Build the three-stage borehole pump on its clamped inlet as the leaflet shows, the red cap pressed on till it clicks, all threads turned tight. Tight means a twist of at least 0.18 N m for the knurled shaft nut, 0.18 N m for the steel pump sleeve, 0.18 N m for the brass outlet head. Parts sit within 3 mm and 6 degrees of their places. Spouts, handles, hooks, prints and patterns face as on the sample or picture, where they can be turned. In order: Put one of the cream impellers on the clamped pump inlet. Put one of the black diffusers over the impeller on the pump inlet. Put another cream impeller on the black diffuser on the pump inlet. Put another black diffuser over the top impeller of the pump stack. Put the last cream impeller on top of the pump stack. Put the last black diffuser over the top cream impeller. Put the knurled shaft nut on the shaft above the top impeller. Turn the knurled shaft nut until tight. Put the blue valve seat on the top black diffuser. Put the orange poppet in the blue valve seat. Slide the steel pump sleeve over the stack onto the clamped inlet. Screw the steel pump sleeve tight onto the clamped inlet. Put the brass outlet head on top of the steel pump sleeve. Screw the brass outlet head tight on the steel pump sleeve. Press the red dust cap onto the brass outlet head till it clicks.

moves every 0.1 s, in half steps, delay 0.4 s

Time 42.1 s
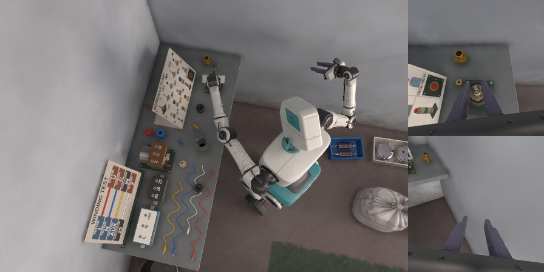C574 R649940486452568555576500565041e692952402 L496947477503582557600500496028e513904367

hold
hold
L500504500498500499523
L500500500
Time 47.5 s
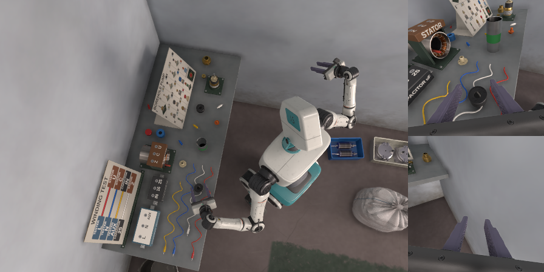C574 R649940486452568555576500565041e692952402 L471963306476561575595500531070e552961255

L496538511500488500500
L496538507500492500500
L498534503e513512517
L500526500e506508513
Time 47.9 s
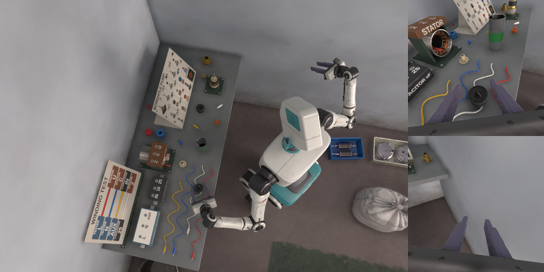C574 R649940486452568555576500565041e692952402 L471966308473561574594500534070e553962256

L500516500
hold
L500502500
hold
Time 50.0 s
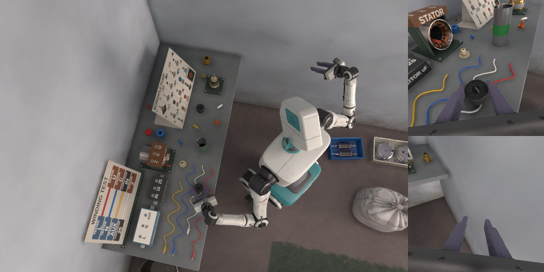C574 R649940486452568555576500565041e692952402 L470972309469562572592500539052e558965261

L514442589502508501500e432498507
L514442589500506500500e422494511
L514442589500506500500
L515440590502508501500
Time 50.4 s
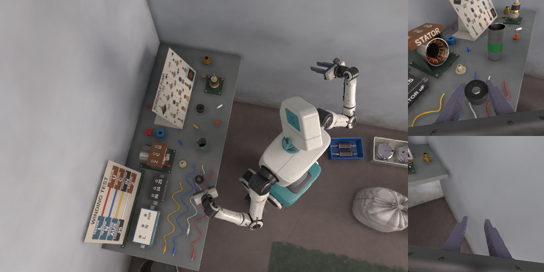C574 R649940486452568555576500565041e692952402 L472960322472562573593500536052e551964259

L515440590503508499500
L514442591503508499500
L513442590502508501500
L514440591503508499500
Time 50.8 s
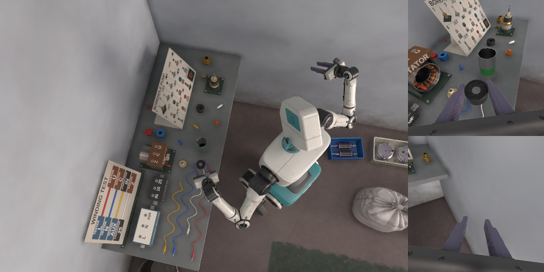C574 R649940486452568555576500565041e692952402 L475947342475563574595500531052e533962260

L514440591503508499500e403434548
L513440590503508499500e412438565
L514440589502508501500e424446581
L514444591502508501500e439458599
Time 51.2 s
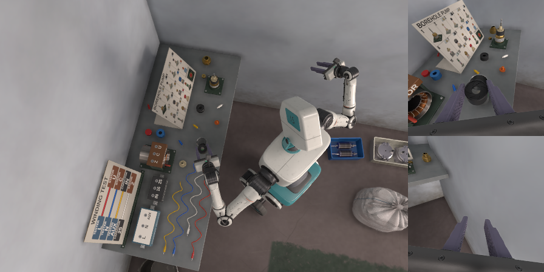C574 R649940486452568555576500565041e692952402 L478934362480562575597500526052e509951264

L515450594503508499500e456468609
L516466597503508499500e473480607
L516484601503508499500
L518502605503506499500
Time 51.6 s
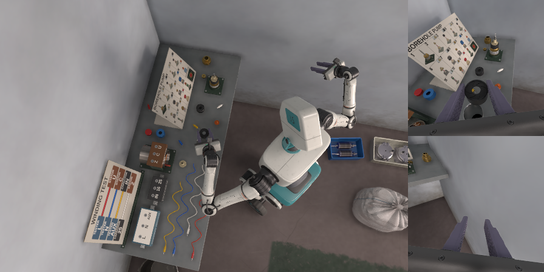C574 R649940486453568555576500565041e692952402 L481921381483562576598501521052e489937277

L520514606502508501500
L517520607502508501500
L517522607502508501500
L519522608502508501500
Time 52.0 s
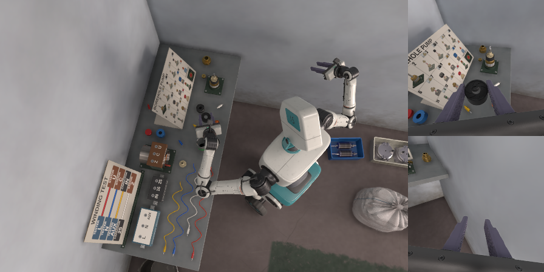C574 R649940486453568555576500565041e692952402 L484916403488562577599500516052e482931300

L519522608502508501500
L519522608503506499500
L519522608503506499500
L518522605502508501500e536492574
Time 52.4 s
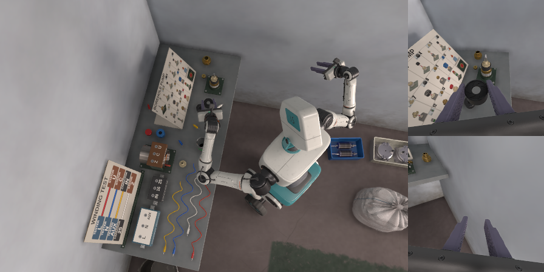C574 R649940486453568555576500565041e692952402 L488920426492562578599500510052e484931318

L517520600502508501500
L518520593502508501500
L516518585502508501500
L515516575503508499500
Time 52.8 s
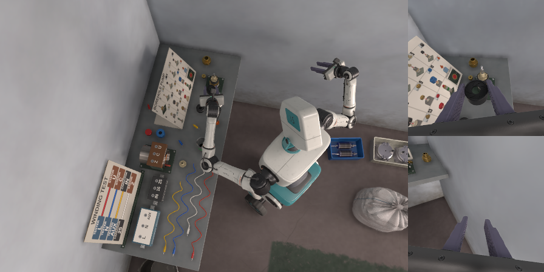C574 R649940486453568555576500565041e692952402 L491925449496562578600500505052e489929334

L512514567503506499500
L511510550500504500500
L509506533
L507504516
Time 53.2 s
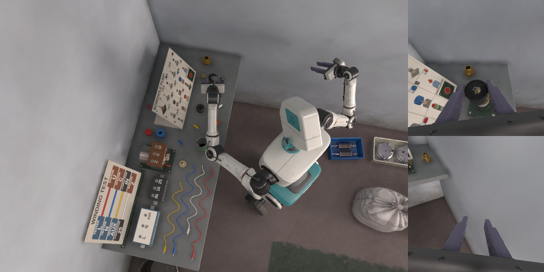C574 R649940486452568555576500565041e692952402 L494929468500562579600500499052e496924348

hold
hold
L502502501500502500500
hold
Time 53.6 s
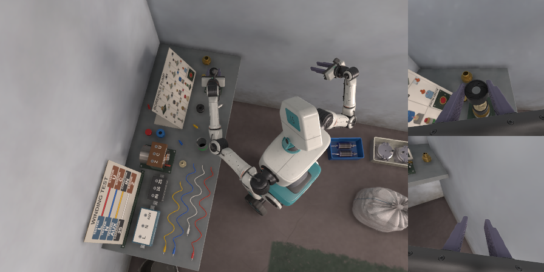C574 R649940486452568555576500565041e692952402 L496931478502562579600500497052e502920356

hold
L500504500
L497510501
L497526501
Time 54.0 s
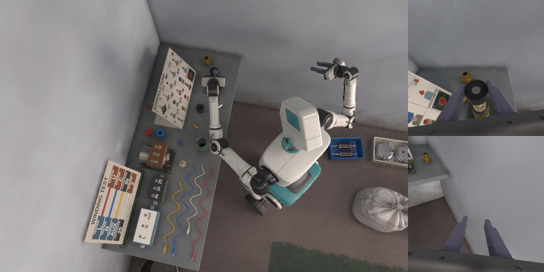C574 R649940486452568555576500565041e692952402 L496931478503562579600500496052e502920356

L499542502499500497500
L500552500
L500554500500500500500
L500546500
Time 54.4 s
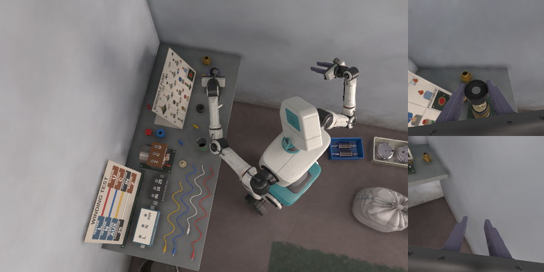C574 R649940486452568555576500565041e692952402 L496933478503562579600500496052e502920356

L500538500
L500528500
L500520500
L500514500
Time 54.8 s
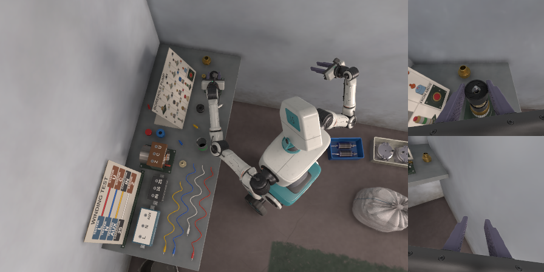C574 R649940486452568555576500565041e692952402 L496944478503562578600500496052e503925355

L500508500
hold
L501502498
hold
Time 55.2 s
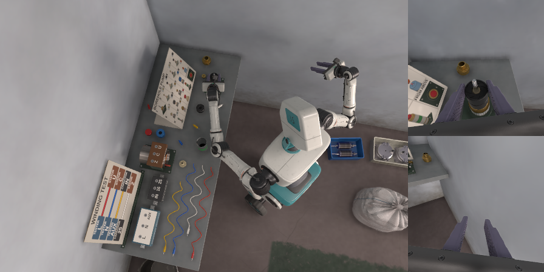C574 R649940486452568555576500565041e692952402 L496950478503562578600500496052e504928354

hold
L500502500500500500519
hold
L500500500
hold
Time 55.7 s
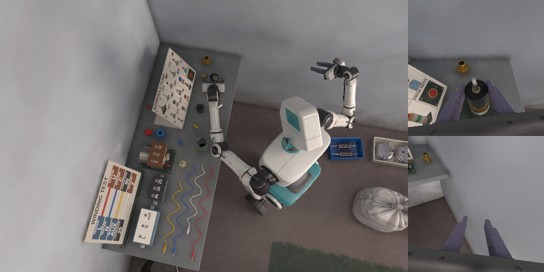C574 R649940486452568555576500565041e692952402 L496950478503562579600500496052e504929353

hold
hold
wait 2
L499494490
L499486478e493512484
